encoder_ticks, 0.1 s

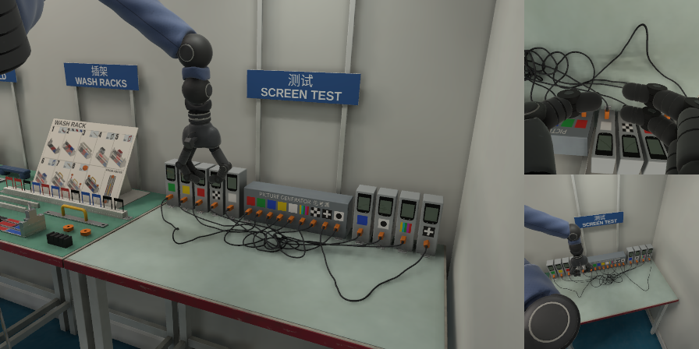R joints 113 -5 119 129 55 -4 90, 507 -565 177, 10 -6 -99, 47 88 -1, 22, tips 0 -23 159, 15 22 160, -15 22 160. Torso joints 767. Base. Camera -601 -589 543, 95 -12 -30, -12 -99 2
3338,1987,3406,3515,2669,1999,3070,22,0,-23,159,15,22,160,-15,22,160,767,0,0,2048

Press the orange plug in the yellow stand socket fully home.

3342,1984,3403,3515,2670,2004,3071,22,0,-23,159,15,22,161,-15,22,160,767,0,0,2048
